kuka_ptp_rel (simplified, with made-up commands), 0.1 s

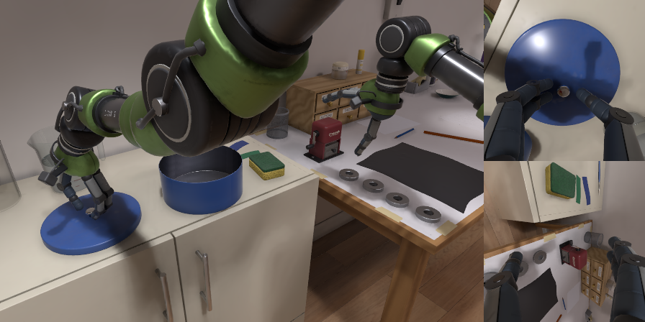R joints 0 -1 113 0 -108 0, 553 -221 150, 70 0 -71, 71 0 70, 126, tips 0 -75 146, 12 74 147, -12 74 147. L joints 9 38 42 -24 -43 -142, 729 355 44, 3 1 -100, 82 57 3, 35, tips 0 27 145, 12 -26 147, -12 -26 147. Torso joints 717. Camera 63 414 456, 73 -50 -47, -57 -82 -2

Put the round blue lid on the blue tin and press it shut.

L: PTP_REL {A1 -0.02, A2 0.18, A3 -0.45, A4 -0.15, A5 0.23, A6 0.20}
L: GRIP(35.6)
